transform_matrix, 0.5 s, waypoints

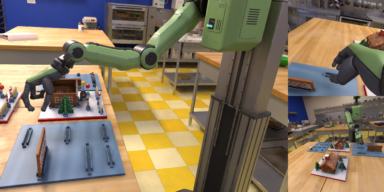R 748 -92 127, 17 38 -91, 92 -40 0, 22, tips 15 28 125, 24 65 125, 6 65 126, -10 41 66. Base. Camera 807 688 471, -47 -81 -36, -88 48 8
matrix: 0.361 0.917 0.171 0.748 0.834 -0.399 0.381 -0.092 0.417 0.005 -0.909 0.127; gripper: 0.022; thumb: 0.015 0.028 0.125; index: 0.024 0.065 0.125; middle: 0.006 0.065 0.126; ring: -0.010 0.041 0.066
base: 0.000 0.000 0.000

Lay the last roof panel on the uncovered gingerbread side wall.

matrix: 0.361 0.917 0.170 0.748 0.834 -0.399 0.381 -0.090 0.417 0.004 -0.909 0.127; gripper: 0.023
base: 0.000 0.000 0.130
